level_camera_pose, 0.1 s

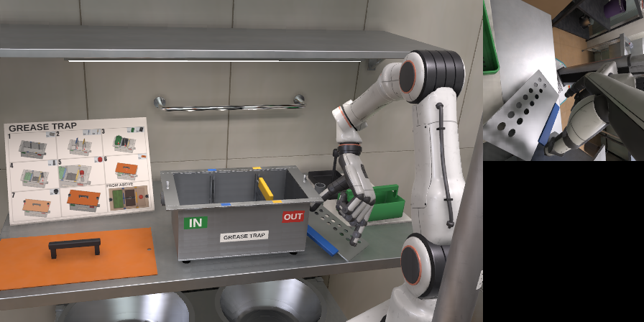R 292 670 1208, -51 85 -11, 71 34 -62, 88, tips 21 -7 177, 21 141 179, 9 62 106, -14 57 94, -30 56 84. Base. Camera 761, 2 38 92, 100 -5 0
R573668552449585489571534438088t500500500i500500500m500500500r500500500l500500500 B500500500

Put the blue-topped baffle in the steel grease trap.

R573667552449585489571534439087l501500500
